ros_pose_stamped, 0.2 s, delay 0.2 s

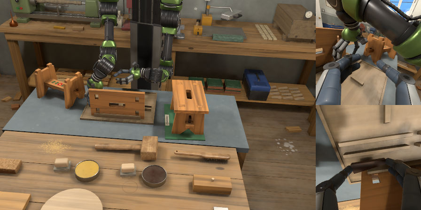R 725 -22 937, 11 9 -99, -19 98 7, 78, tips 0 -45 145, 12 46 146, -12 54 147. L 551 31 1020, 64 -76 -10, -75 -65 11, 36, tips 0 28 145, 12 -26 147, -12 -26 146. Base. Camera 1951 661 1882, -80 -21 -57, -28 96 4
right_pose: {position: {x: 0.7249, y: -0.0217, z: 0.9373}, orientation: {x: -0.094, y: 0.993, z: 0.041, w: 0.061}}
right_gripper: {position: 0.0778}
right_thumb: {thumb_x: 0.0000, thumb_y: -0.0448, thumb_z: 0.1454}
right_index: {index_x: 0.0115, index_y: 0.0461, index_z: 0.1465}
right_middle: {middle_x: -0.0115, middle_y: 0.0542, middle_z: 0.1465}
left_pose: {position: {x: 0.5515, y: 0.0312, z: 1.0203}, orientation: {x: 0.689, y: -0.275, z: 0.590, w: 0.318}}
left_gripper: {position: 0.0364}
left_thumb: {thumb_x: 0.0000, thumb_y: 0.0275, thumb_z: 0.1452}
left_index: {index_x: 0.0115, index_y: -0.0259, index_z: 0.1470}
left_middle: {middle_x: -0.0115, middle_y: -0.0261, middle_z: 0.1465}
base: {forward: 0.0000, left: 0.0000, turn_left: 0.000}

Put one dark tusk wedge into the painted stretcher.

right_pose: {position: {x: 0.7195, y: -0.0082, z: 0.9750}, orientation: {x: 0.003, y: 0.933, z: 0.309, w: 0.183}}
right_gripper: {position: 0.0633}
right_thumb: {thumb_x: 0.0000, thumb_y: -0.0314, thumb_z: 0.1447}
right_index: {index_x: 0.0115, index_y: 0.0283, index_z: 0.1454}
right_middle: {middle_x: -0.0115, middle_y: 0.0545, middle_z: 0.1465}
left_pose: {position: {x: 0.5511, y: 0.0161, z: 1.0199}, orientation: {x: 0.689, y: -0.275, z: 0.591, w: 0.318}}
left_gripper: {position: 0.0366}
left_thumb: {thumb_x: 0.0000, thumb_y: 0.0276, thumb_z: 0.1451}
left_middle: {middle_x: -0.0115, middle_y: -0.0261, middle_z: 0.1464}
base: {forward: -0.0001, left: 0.0000, turn_left: 0.000}
